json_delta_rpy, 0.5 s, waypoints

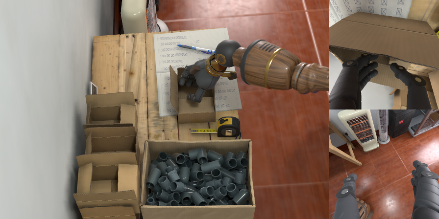R 557 -246 212, 55 24 -80, 39 -92 -1, 126, tips 0 -75 145, 23 74 147, 0 74 147, -23 74 147. L 493 588 90, 45 21 -87, -68 71 -19, 28, tips 0 24 145, 23 -22 147, 0 -22 146, -23 -22 147. Camera -217 1347 1434, 43 -39 -81, -73 -68 -6

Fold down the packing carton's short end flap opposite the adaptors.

{"right": {"position": {"x": 0.2, "y": -0.2, "z": 0.0}}, "left": {"position": {"x": 25.5, "y": -27.3, "z": 59.7}, "rotation": {"roll": 5.8, "pitch": 6.8, "yaw": 0.1}, "thumb": {"thumb_x": 0.0, "thumb_y": -0.5, "thumb_z": 0.1}, "index": {"index_x": 0.0, "index_y": -0.1, "index_z": -0.1}, "middle": {"middle_x": 0.0, "middle_y": -0.1, "middle_z": -0.1}, "ring": {"ring_x": 0.0, "ring_y": -0.1, "ring_z": -0.1}}}
